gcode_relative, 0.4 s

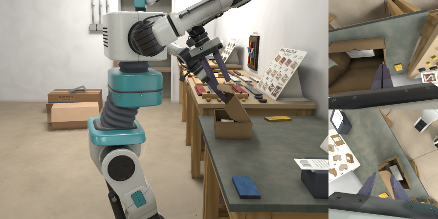R 383 -69 1018, 45 -17 -88, -46 80 -39, 52. L 474 95 910, 63 -24 -74, 32 95 -3, 2. Base. Camera -199 -1328 1225, 26 94 -23, 96 -26 0

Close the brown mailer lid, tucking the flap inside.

T1 G91 G1 X25.6 Y25.9 Z-0.7 A-4.6 B5.4 C13.6 S51.9
T2 G91 G1 X0.0 Y0.0 Z0.0 A0.0 B0.0 C0.0 S0.1
